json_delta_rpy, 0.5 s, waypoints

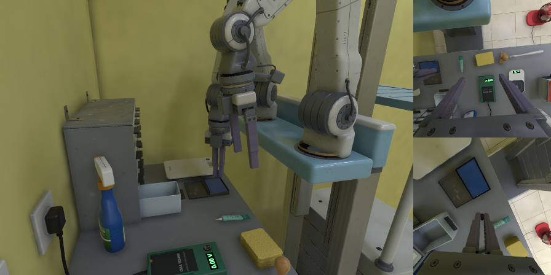R 502 9 109, 0 0 -100, -83 56 0, 8. L 513 233 260, -16 0 -99, 0 100 0, 80. Camera 719 700 461, -24 -92 -31, -97 25 1

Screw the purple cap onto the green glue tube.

{"right": {"position": {"x": 34.6, "y": -31.7, "z": 82.5}, "rotation": {"roll": 0.3, "pitch": -0.1, "yaw": 29.7}, "grip": 0.00}, "left": {"position": {"x": -4.6, "y": -86.9, "z": -146.1}, "rotation": {"roll": -0.4, "pitch": 10.1, "yaw": -0.1}, "grip": 0.52}}
